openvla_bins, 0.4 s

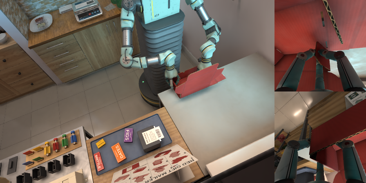R 267 -50 1197, 25 75 62, 71 29 -64, 33, tips 0 -23 146, 24 14 146, -20 11 146. L 482 -87 1159, 14 78 61, 79 -45 40, 0, tips 0 5 144, 4 -8 146, -6 -7 146. Base. Camera 1802, -16 -55 -82

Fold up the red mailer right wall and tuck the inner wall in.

127 130 129 128 128 128 20 128 135 125 118 122 124 137 123 124 128 128 128 128 128 128 59 128 128 128 128 128 128 128 128 128 128 128 128
